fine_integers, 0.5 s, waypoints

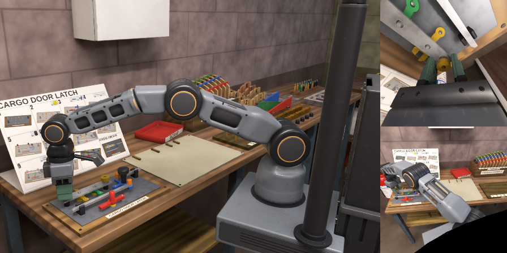R 593 306 54, -2 0 -100, -67 75 1, 33. Base. Camera -83 941 562, 40 -86 -33, -90 -43 3
59349,30573,5400,11122,-29178,-45,3291,0,0,0

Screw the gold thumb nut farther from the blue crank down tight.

59315,30570,5525,21947,-22319,-58,3303,-4,0,1
